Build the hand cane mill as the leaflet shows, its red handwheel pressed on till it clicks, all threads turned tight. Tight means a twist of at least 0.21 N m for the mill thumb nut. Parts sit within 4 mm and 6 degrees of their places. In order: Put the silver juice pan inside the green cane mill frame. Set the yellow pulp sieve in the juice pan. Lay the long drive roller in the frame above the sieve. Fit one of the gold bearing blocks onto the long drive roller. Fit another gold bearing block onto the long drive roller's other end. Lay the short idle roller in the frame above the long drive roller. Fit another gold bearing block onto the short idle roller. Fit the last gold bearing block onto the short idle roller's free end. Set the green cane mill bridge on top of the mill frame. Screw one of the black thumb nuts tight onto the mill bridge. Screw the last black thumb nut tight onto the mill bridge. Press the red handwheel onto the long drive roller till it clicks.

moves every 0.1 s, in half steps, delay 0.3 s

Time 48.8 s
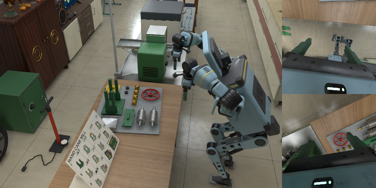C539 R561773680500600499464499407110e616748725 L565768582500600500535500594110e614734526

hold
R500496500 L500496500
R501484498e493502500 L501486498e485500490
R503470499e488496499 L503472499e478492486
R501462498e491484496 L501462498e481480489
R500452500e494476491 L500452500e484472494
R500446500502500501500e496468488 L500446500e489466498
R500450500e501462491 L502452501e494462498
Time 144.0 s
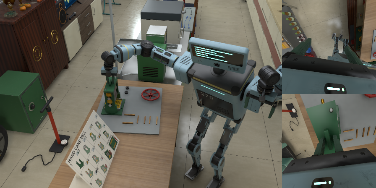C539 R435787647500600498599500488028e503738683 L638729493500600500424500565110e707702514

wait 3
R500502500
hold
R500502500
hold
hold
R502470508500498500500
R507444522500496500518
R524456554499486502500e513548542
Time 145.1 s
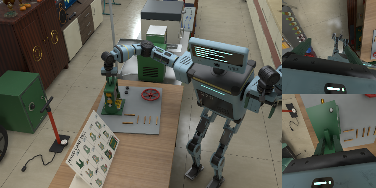C539 R435788647500600498599499488028e503738684 L638729493500600500424500565110e707702514

R536490582500478500500e513620559
R528508567500482500500
R513506535
R507502512501496498500
R507502507
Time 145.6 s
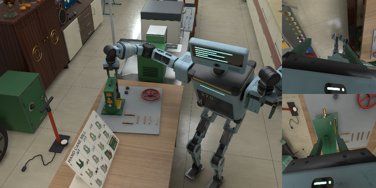C539 R440780657500600498600500498046e505749691 L638729493500600500424500565110e707702513

R505504511500498500500
R505504511500496500500e504508505 Le500498500
R503504509e503500507
R504502508e504500508
R506502509500498500500e506498509 Le500498500
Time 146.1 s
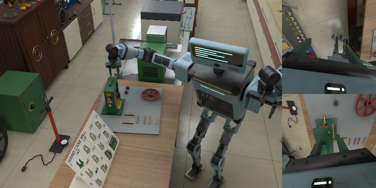C539 R442781662500600498600500503046e506758693 L638729493500600500424500565110e707702514

R505502511500496500500e504500508
R505504511e506500509 Le499502502
R505500511500496500500e504500508
R505500511e504500508
R503500509500498500500e507498507 Le501496503
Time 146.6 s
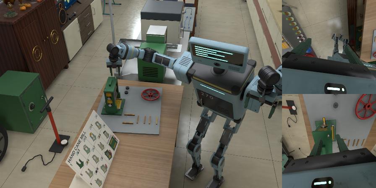C539 R444782665500600498600500506046e507759695 L638729493500600500424500565110e707701514

R503502509500496500500 Le499506497
R505504511
R505500511500498500500
R505500511500498500500e507496507 Le500500500
R505502511500496500500
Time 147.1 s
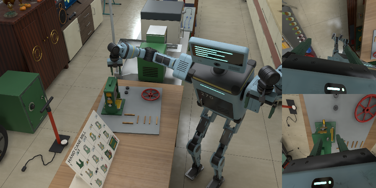C539 R445782668500600498600500509046e509759697 L638729493500600500424500565110e707701514

R505502511
R503500509500498500500
R513508531500492500500e517508521
R531518569500480500500e540516544
R541538590500476500500e560524557
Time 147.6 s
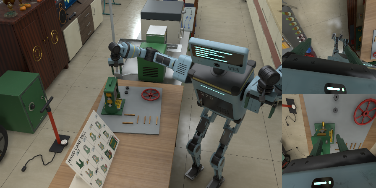C539 R446782671500600498599500511046e511760699 L638729493500600500424500565110e707702513

R539562589500476500500e564524555
R532584572500480500500e561526546
R524598554500484500500
R520608542500488500500
R517612536500490500500
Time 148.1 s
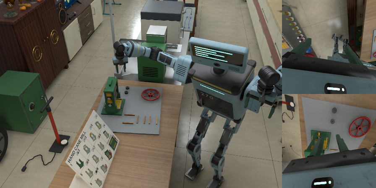C539 R454791688500600498596501527046e522764709 L638729493500600500424500565110e707702513

R515614534500492500500
R514612533500492500500
R514600529500492500500
R512582522500492500500
R506554516
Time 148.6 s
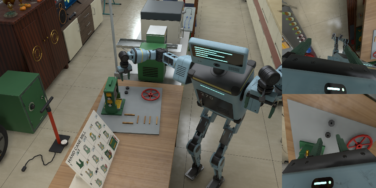C539 R459820699500600498593501538046e534771716 L638729493500600500424500565110e707702513

R503524507
hold
hold
hold
hold
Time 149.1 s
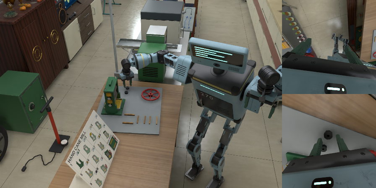C539 R461838704501600498591500542046e537775717 L637729493500600500424500565110e707702513

R498504503500514500493
R494512506502526501500
R494526506502522501500
R496536502499512502500
R499526502500506500500
hold
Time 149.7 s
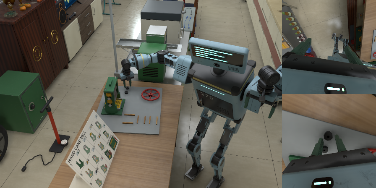C539 R461839705500600498594500533039e537776716 L638729493500600500424500565110e707702513

R498500499
R500500500500500500480
hold
hold
hold
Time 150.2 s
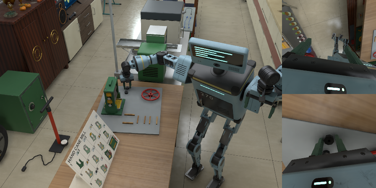C539 R460844705500600499596500527039e536777716 L638729493500600500424500565110e707702513

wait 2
R499464497
R497426493500496500500
R489402476500486500500
R483396457500476500500
R476392446500468500500
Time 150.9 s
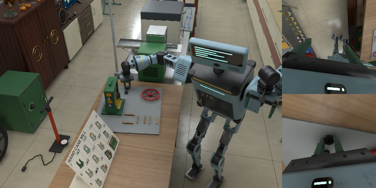C539 R460842705500600499596501527028e536777716 L637729493500600500424500565110e707702513

R476392446500466500500
R474392442500466500500
R473396439501464498500
R472402433501462498500
R472408433500460500500
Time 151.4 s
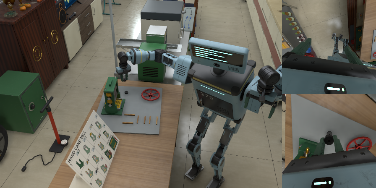C539 R456814695499600498588501548028e530771714 L637729493500600500424500565110e707702513

R476432446500468500500
R484456463500478500500
R488468471500482500500
R487470472500484500500
R487468472500484500500e482474481 Le500498500
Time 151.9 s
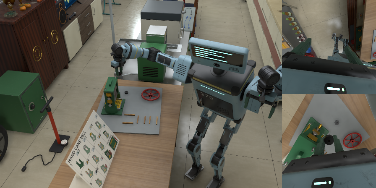C539 R449789678500600498567501575028e516763704 L637729493500600500424500565110e707702513

R486474464500484500500e481476478
R482488452500484500500
R483496457500488500500
R490498479500494500500
hold
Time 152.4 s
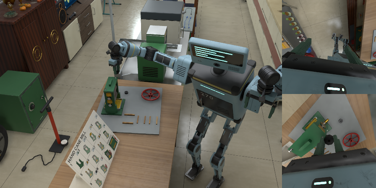C539 R445780670500600498554501584028e510757698 L638729493500600500424500565110e707702513

hold
hold
hold
hold
hold
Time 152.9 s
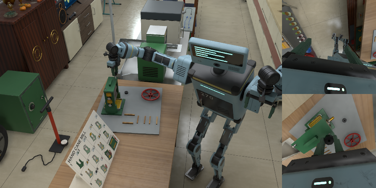C539 R443780665500600498549501587028e507756694 L638729493500600500424500565110e707702513

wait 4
R500510500
R502518501
R501520503
R499518502
R500518500
R501518498
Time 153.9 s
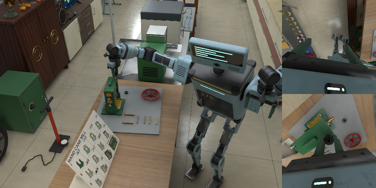C539 R443782665500600499549501587028e507756695 L638729493500600500424500565110e707702513

hold
R500504500
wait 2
R500504500498544499504
R500504500498590499500
R500504500498608499500
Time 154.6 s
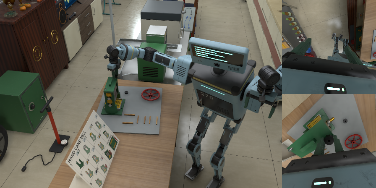C539 R443786665500600499549501587028e508757696 L638729493500600500424500565110e707702513

R500504500498610499500
R500504500498610499500
R500504500500610500500
R498504499500610500500
R498504499498610499500
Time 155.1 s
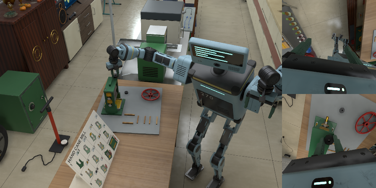C539 R443786665500600498594500533029e508757696 L638729493500600500424500565110e707702513

R498504499499610502500
R498504499500612500500
R498504499500610500500
R498504499499610502500
R498504499500610500500
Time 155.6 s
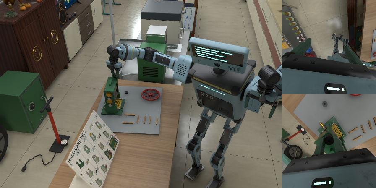C539 R443786665500600499579499438029e508758696 L638729493500600500424500565110e707702513

R498504499500610500500e501496503
R498504499499612502500
R498504499500612500500
R497504501500610500500
R499504502500608500500
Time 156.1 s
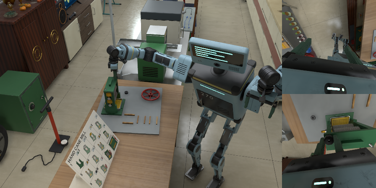C539 R443786665500600499490499401029e508758696 L638729493500600500424500565110e707701513

R499504502500608500500
R500504500500610500500
R500504500500610500500
R500504500500610500500
R500504500500608500500
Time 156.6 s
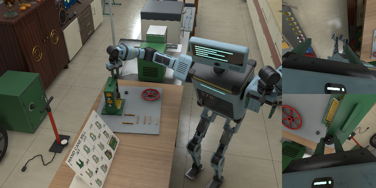C539 R443786665500600499410500456029e508757696 L638729493500600500424500565110e707701513

R500504500500602500500
R500504500500564500500
R500504500500524500500
hold
hold
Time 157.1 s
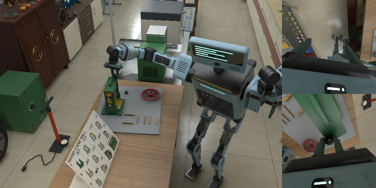C539 R443786665500600499414501551029e508758696 L638729493500600500424500565110e707701513

R500504500500500500510
R500504500500500500509
hold
hold
R500500500500492500500
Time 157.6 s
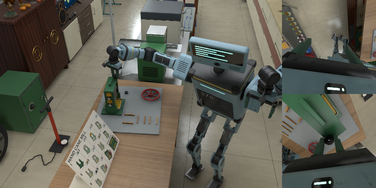C539 R443786665500600499420501560038e508758696 L638729493500600500424500565110e707701513

R500500500500456500500
R500500500500418500500
R500500500500398500500
R499500502500394500500
R499500502500394500500
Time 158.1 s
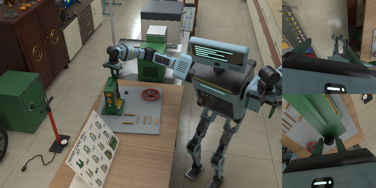C539 R443786665500600499413501549038e508758696 L638729493500600500424500565110e707701513

R500500500500394500500
R502500501500394500500
R500500500500394500500
R500500500500396500500
R500500500500394500500
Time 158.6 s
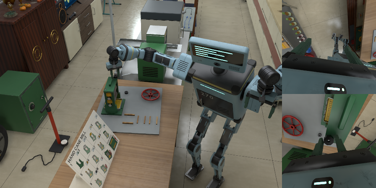C539 R443786665500600499410500456038e508758696 L638729493500600500424500565110e707701513

R500500500502394501500
R500500500502394501500
R500500500500394500500
R500500500500394500500
R500500500500394500500
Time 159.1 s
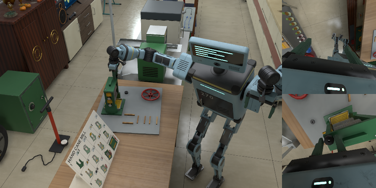C539 R443786665500600499486499401038e508759696 L638729493500600500424500565110e707701513

R500500500500396500500
R500500500500394500500
R500500500502394501500
R500500500502394501500e502492501 Le498500499
R500500500500394500500
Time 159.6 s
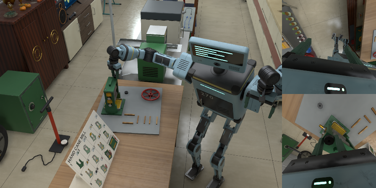C539 R443786665500600498574499433038e508759696 L638729493500600500424500565110e707701513

R500500500500388500500
R498498499500390500500
R500500500500392500500
R500502500500396500500
R500500500500396500500
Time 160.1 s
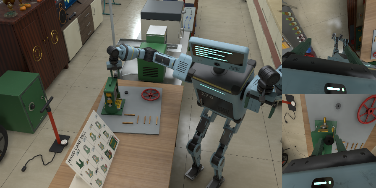C539 R443786665500600498597501525038e509758696 L638729493500600500424500565110e707701513

R500500500500394500500
R500500500500392500500
R500500500499400502500
R500500500499438502500
R500500500500478500500
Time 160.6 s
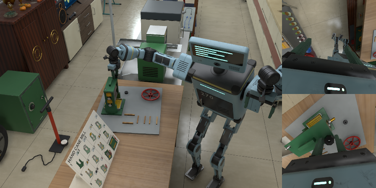C539 R443786665501600498533502594038e508758696 L638729493500600500424500565110e707701513

R500500500
R500500500500500500485
hold
hold
hold
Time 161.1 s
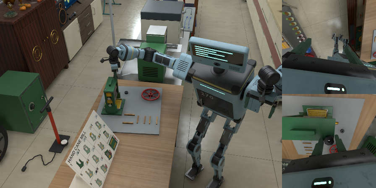C539 R443786665501600498486502599038e508758696 L638729493500600500424500565110e707701513

R500500500500508500493
R500500500500544500504
R500500500500582500500
R500500500500602500500
R500500500500606500500
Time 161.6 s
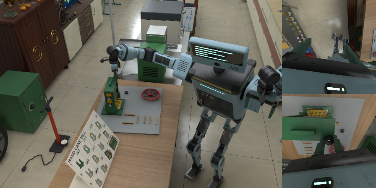C539 R443786665501600498488502599029e508758696 L638729493500600500424500565110e707701513

R500500500500606500500
R500500500500606500500
R500500500500606500500
R500500500500606500500
R500500500500606500500
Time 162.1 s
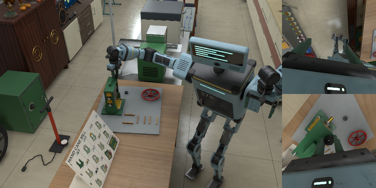C539 R443786665500600498569502573029e508759696 L638729493500600500424500565110e707701513

R498500499498606499500e500496500
R498500499498606499500
R498500499500606500500
R498500499500608500500
R498500499500606500500
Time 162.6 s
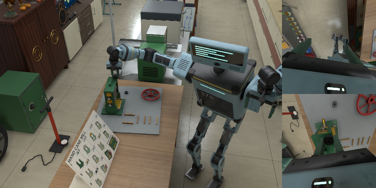C539 R443787665500600498599500483029e508759696 L638729493500600500424500565110e707701513

R498500499500606500500
R498500499500606500500
R498500499500606500500
R498500499499606502500
R498500499499606502500
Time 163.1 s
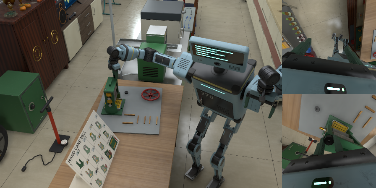C539 R443787665500600499541499409029e508759696 L638729493500600500424500565110e707701513

R497500501500606500500e499496502
R497500501499606502500
R497500501499606502500
R499500502500604500500
R499500502499606502500
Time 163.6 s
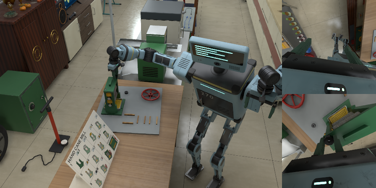C539 R443787665501600499447500415029e508759696 L638729493500600500424500565110e707701513

R499500502499606502500
R499500502500606500500
R500500500500606500500
R500500500499598502500
R500500500500562500500
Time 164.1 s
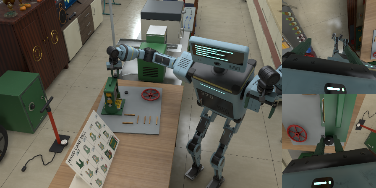C539 R443787665501600499400501497029e508759696 L638729493500600500424500565110e708701513

hold
hold
R500500500500500500500
R500500500500500500510
R500500500500500500509
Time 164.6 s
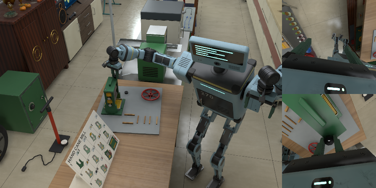C539 R443787665501600498420502560029e508759695 L637729493500600500424500565110e707701513

hold
hold
R500500500500492500500
R500500500500456500500
R500500500500418500500
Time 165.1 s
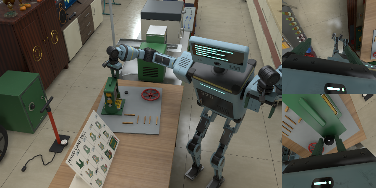C539 R443787665501600498420502560038e508759695 L638729493500600500424500565110e708701513

R500500500500398500500
R500500500499394502500
R500500500499394502500
R499500502500394500500
R500500500500394500500
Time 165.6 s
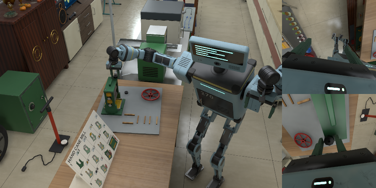C539 R443787665501600499400501504038e508759695 L638729493500600500424500565110e708701513

R500500500500394500500
R500500500502396501500
R500498500502396501500
R500500500500396500500
R500500500500394500500
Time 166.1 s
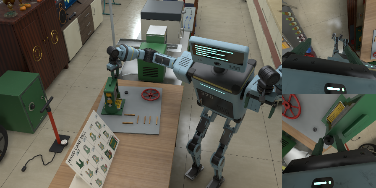C539 R443787665500600498442499419038e508759696 L638729493500600500424500565110e708701513

R500500500500394500500
R500500500502394501500
R500500500502394501500
R500500500500394500500
R500500500500394500500
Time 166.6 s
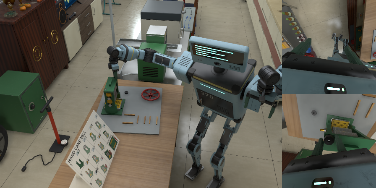C539 R443787665500600498535498406038e508760696 L638729493500600500424500565110e708701513

R500500500500396500500e501494503
R500500500502396501500
R500500500502394501500
R500502500500394500500
R500500500500394500500
